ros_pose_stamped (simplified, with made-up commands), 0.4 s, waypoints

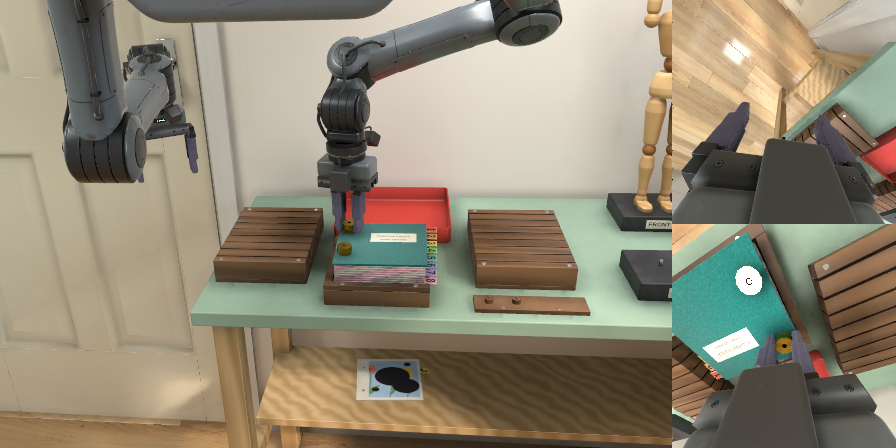R 302 -38 90, 0 0 -100, 24 97 0, 23. L 410 333 147, 0 0 -100, 50 -87 0, 94. Base. Camera -773 -166 599, 90 13 -43, 12 -99 -4
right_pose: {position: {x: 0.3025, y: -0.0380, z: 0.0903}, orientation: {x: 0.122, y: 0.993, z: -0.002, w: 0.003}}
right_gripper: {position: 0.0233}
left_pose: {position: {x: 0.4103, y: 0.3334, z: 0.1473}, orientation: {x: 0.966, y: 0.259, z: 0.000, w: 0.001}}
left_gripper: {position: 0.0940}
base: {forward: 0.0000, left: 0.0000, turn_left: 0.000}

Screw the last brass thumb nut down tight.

right_pose: {position: {x: 0.3025, y: -0.0381, z: 0.0892}, orientation: {x: 0.568, y: 0.823, z: -0.003, w: 0.002}}
right_gripper: {position: 0.0175}
left_pose: {position: {x: 0.4101, y: 0.3332, z: 0.1468}, orientation: {x: 0.966, y: 0.259, z: 0.000, w: 0.001}}
